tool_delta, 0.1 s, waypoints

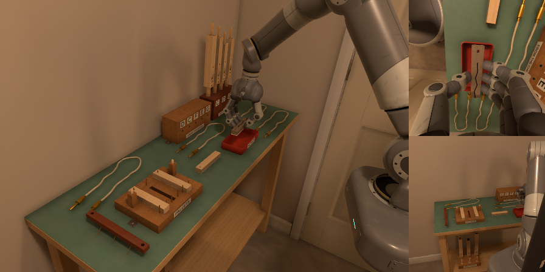R 170 524 1038, -5 100 3, -88 -5 48, 19, tips 0 -23 175, 30 19 178, 0 19 178, -30 19 178. Camera 626, 3 50 87, 100 -5 0

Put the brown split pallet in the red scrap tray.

R484497534500500499485t500513495i500493498m500493498r500493498
